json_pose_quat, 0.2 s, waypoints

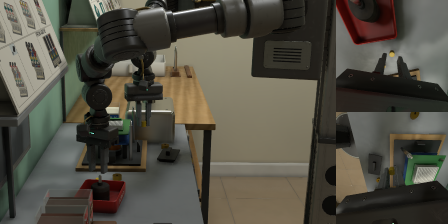R 457 25 890, 0 0 -100, 90 44 0, 16. L 537 232 811, 0 0 -100, 95 -31 0, 30. Base. Camera 101 1509 1333, 18 -95 -26, -98 -19 2
{"right": {"position": [0.457, 0.025, 0.890], "rotation": [0.003, -0.529, -0.849, -0.001], "gripper": 0.016}, "left": {"position": [0.537, 0.232, 0.811], "rotation": [0.002, -0.808, -0.589, 0.000], "gripper": 0.030}, "base": [0.000, 0.000, 0.000]}

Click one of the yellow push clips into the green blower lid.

{"right": {"position": [0.507, 0.002, 0.921], "rotation": [0.000, -0.468, -0.883, 0.003], "gripper": 0.008}, "left": {"position": [0.537, 0.233, 0.811]}}
